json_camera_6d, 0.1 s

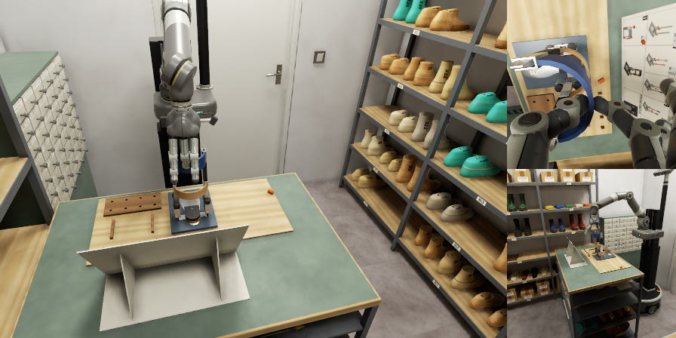R -213 -24 1026, -3 87 50, 12 50 -86, 1, tips 0 -14 175, 30 95 176, 0 10 178, -30 103 174. Base. Camera 858, 4 -84 -55
{"arm": {"position": [-0.213, -0.024, 1.026], "rotation": [0.992, -0.035, 0.118, 0.120, 0.500, -0.858], "gripper": 0.001, "thumb": [0.000, -0.014, 0.175], "index": [0.030, 0.095, 0.176], "middle": [0.000, 0.010, 0.178], "ring": [-0.030, 0.103, 0.174]}, "base": [0.000, 0.000, 0.000]}

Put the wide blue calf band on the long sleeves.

{"arm": {"position": [-0.213, -0.023, 1.026], "rotation": [0.992, -0.035, 0.118, 0.120, 0.500, -0.858], "gripper": 0.000, "thumb": [0.000, -0.013, 0.175], "index": [0.030, 0.095, 0.176], "middle": [0.000, 0.009, 0.178], "ring": [-0.030, 0.104, 0.174]}, "base": [0.000, 0.000, 0.000]}
